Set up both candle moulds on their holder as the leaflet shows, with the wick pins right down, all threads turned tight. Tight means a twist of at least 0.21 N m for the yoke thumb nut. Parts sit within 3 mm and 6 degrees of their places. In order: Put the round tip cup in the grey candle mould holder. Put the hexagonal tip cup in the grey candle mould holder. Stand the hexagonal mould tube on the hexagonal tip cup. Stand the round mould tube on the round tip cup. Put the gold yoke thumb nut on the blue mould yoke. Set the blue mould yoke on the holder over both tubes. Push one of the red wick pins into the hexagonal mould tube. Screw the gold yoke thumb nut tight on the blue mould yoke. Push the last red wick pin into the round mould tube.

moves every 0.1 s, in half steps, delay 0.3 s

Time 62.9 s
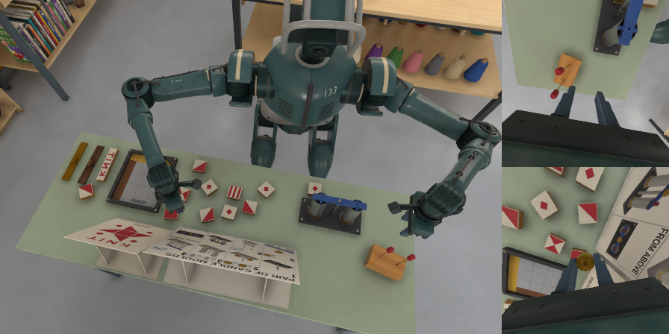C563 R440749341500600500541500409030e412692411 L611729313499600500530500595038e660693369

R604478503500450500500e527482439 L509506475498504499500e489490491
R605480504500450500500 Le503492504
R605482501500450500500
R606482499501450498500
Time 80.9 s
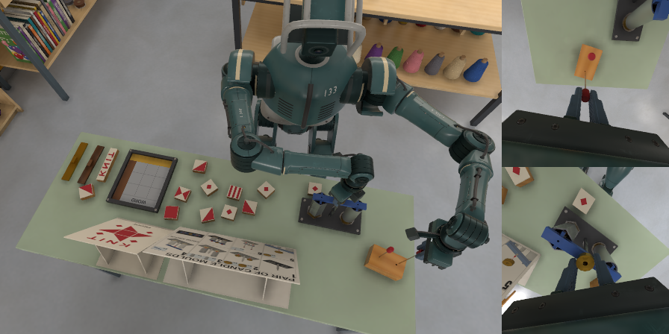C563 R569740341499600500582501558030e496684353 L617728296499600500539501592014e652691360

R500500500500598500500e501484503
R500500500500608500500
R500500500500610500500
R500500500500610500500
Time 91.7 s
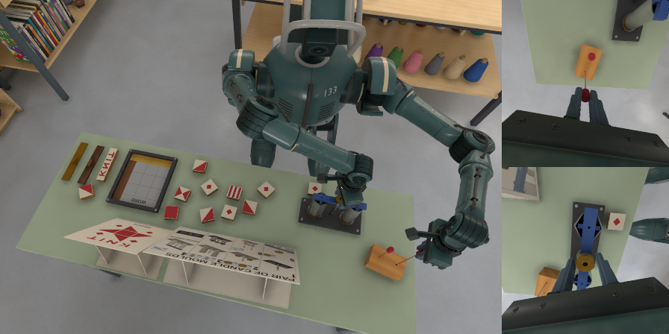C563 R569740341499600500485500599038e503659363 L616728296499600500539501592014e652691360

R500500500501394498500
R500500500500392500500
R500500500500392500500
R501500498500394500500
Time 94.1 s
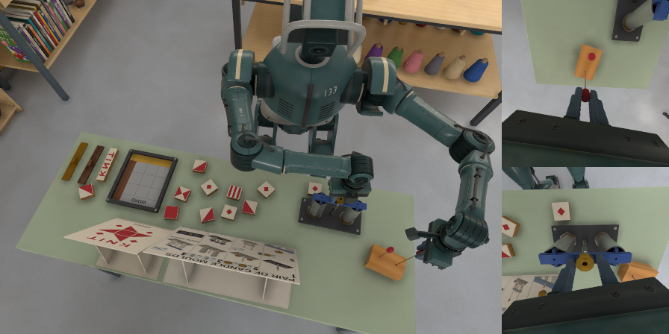C563 R570740341500600500600500505038e496683354 L616728296499600500539501592014e651691360

R500500500500500500462
hold
hold
hold
R500500500500524500500
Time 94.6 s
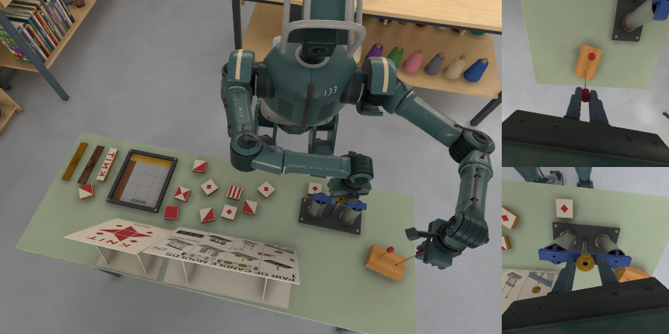C563 R569740341499600500600501509036e496683354 L616728296499600500539501592014e651691360

R500500500500564500500
R500500500500594500500
R500500500500604500500
R500500500500606500500e503482504
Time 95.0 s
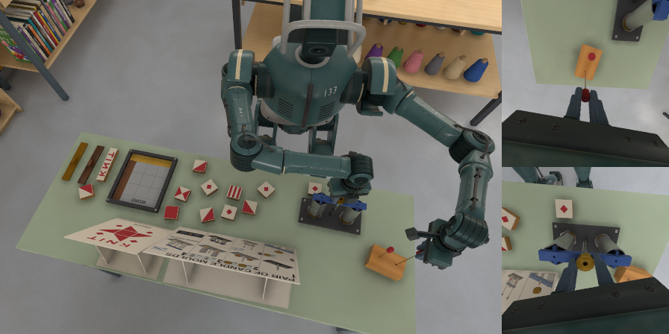C563 R569740341499600500600501503030e496683354 L616728296499600500539501592014e651691360

R500500500500604500500
R500500500500604500500
R500500500500606500500
R500500500500606500500
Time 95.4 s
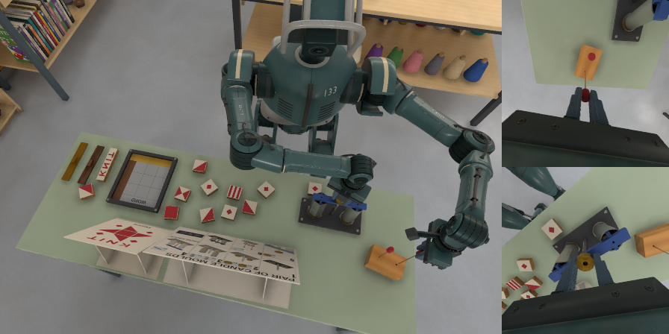C563 R569740341500600500577500436030e496680354 L616728296499600500539501592014e651692360

R500500500500606500500
R500500500502606501500
R500500500502606501500
R500500500500606500500
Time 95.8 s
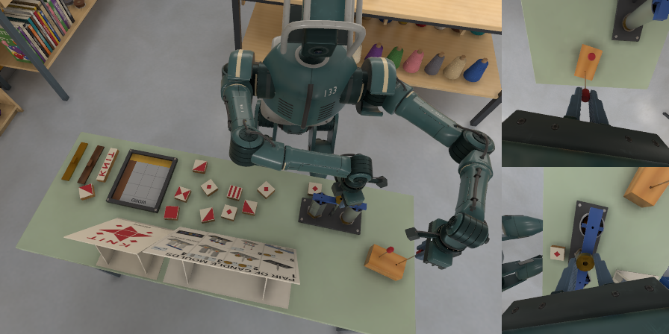C563 R569740341500600500510500401030e496678355 L616728296499600500539501592014e651692360

R500500500500604500500
R500500500500606500500e510476508
R500500500500606500500
R500502500502606501500
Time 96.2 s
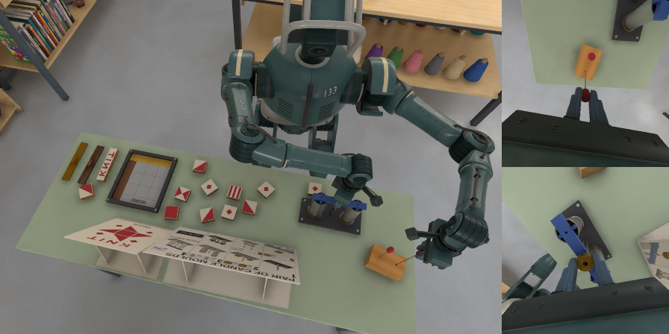C563 R569740341500600500438500422030e497674356 L616728296499600500539501592014e651692360

R500502500502604501500
R500502500500606500500
R500502500499606502500
R500502500499604502500
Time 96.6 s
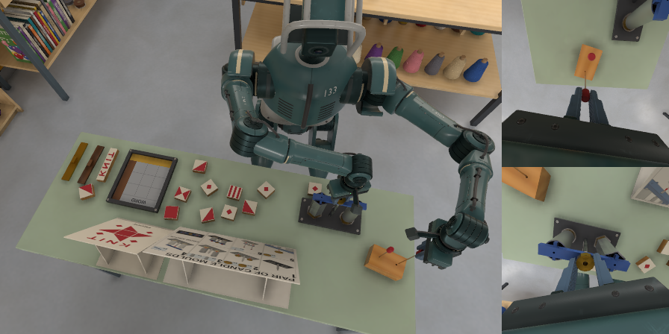C563 R569740341500600500401500488030e498670357 L616728296499600500539501592014e651692360

R500502500500604500500
R500502500500606500500
R500502500500606500500
R500502500502584501500
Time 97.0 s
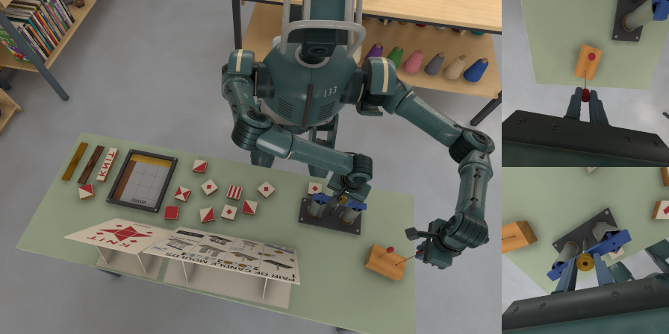C563 R569740341500600500420500560030e500665359 L616728296499600500539501592014e651692360

R500502500502544501500
hold
hold
R500502500500502500515
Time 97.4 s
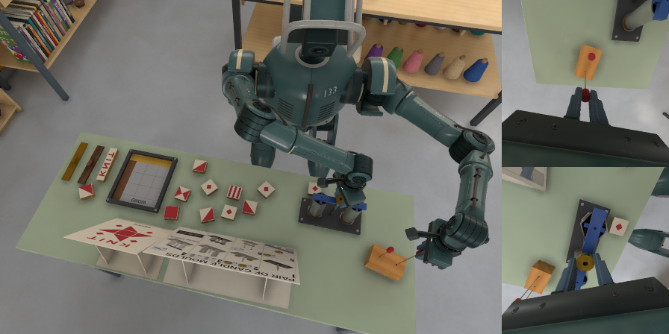C563 R570740341500600500478500597030e502661362 L616728296499600500539501592014e651692360

hold
hold
hold
R500494500
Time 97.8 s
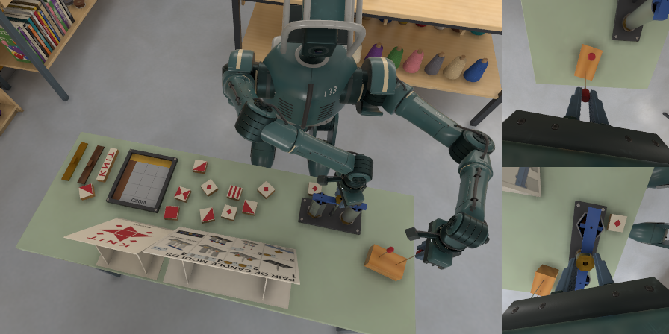C563 R569741341500600500483500599035e502661362 L616728296499600500539501592014e651692360

R496472500
R486450497 L497496505
R454452493 L483476531501502498500
R417466488 L465454559501504498500e515478515
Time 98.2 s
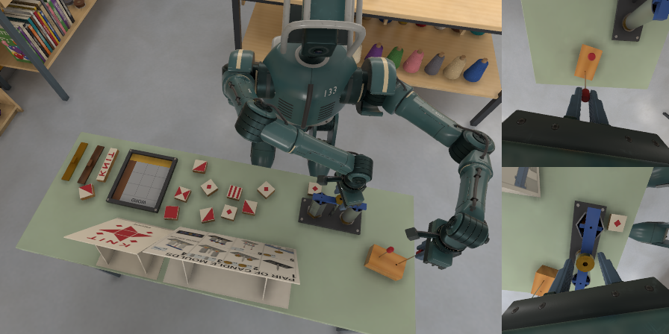C563 R569740341500600500484500599045e502661362 L616728296499600500539501592014e651692360

R396480486 L453442572500506500500e518460521
R393488487 L449442575500506500500e513448521
R396492486 L449442572e506448517
R394492485 L445442570503504499500e496442511
